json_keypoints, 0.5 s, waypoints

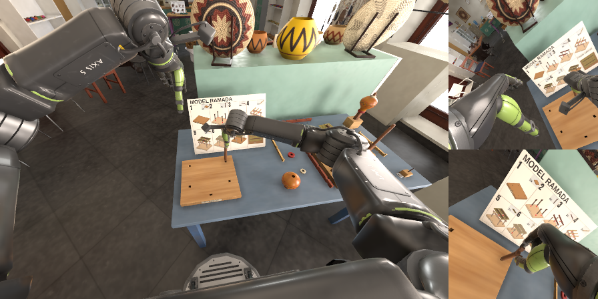R 587 -88 924, -2 1 -100, 100 3 -2, 10, tips 16 29 124, 16 62 125, 7 45 63, -10 43 56, -21 40 53. L 534 58 1191, 0 0 -100, -100 0 0, 96, tips 15 12 123, 21 -106 124, 4 -106 125, -13 -107 122, -28 -104 102. Base. Head -8 48. Camera 103 -11 1421, 66 -9 -74, -14 -99 0
{"right": {"points": [589.7, -88.5, 1043.7, 572.7, -88.3, 924.0, 602.2, -87.5, 923.5], "thumb": [16.1, 28.7, 124.2], "index": [15.6, 61.8, 125.5], "middle": [6.7, 44.7, 62.8], "ring": [-10.2, 42.7, 56.4], "little": [-21.0, 39.7, 52.8]}, "left": {"points": [534.5, 58.2, 1310.6, 476.3, 58.3, 1190.8, 592.3, 58.4, 1190.5], "thumb": [15.0, 12.0, 123.1], "index": [21.1, -105.6, 124.2], "middle": [3.9, -106.2, 125.3], "ring": [-12.6, -106.9, 121.5], "little": [-28.2, -104.4, 102.2]}, "base": [0.0, 0.0, 0.000], "head": [-0.140, 0.832]}

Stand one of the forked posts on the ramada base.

{"right": {"points": [590.0, -88.7, 1038.9, 578.0, -88.3, 919.1, 598.0, -87.7, 918.7], "thumb": [17.2, 45.8, 118.7], "index": [18.2, 45.2, 119.6], "middle": [6.6, 44.3, 63.0], "ring": [-10.6, 42.1, 55.8], "little": [-20.3, 39.6, 53.3]}, "left": {"points": [534.4, 58.1, 1310.7, 476.1, 58.3, 1190.9, 592.1, 58.3, 1190.6]}, "base": [-0.1, -0.2, 0.000]}
